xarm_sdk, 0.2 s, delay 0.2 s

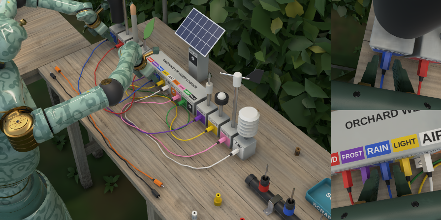R 694 -2 883, 47 5 -88, 12 -99 1, 27. L 649 356 883, 47 6 -88, 12 -99 0, 27. Base. Camera 17 -1444 2279, 32 63 -71, 88 -48 -3
right.set_servo_cartesian([693.6, -1.8, 882.8, 179.6, -28.3, 7.3])
right.set_gripper_position(211)
left.set_servo_cartesian([648.7, 356.1, 882.9, 180.0, -28.3, 6.8])
left.set_gripper_position(211)
base.move(0.0, 0.0, 0.0)

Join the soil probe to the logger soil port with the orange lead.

right.set_servo_cartesian([688.4, -2.7, 891.4, 179.5, -28.2, 7.2])
left.set_servo_cartesian([644.4, 355.6, 891.6, 179.9, -28.4, 6.8])
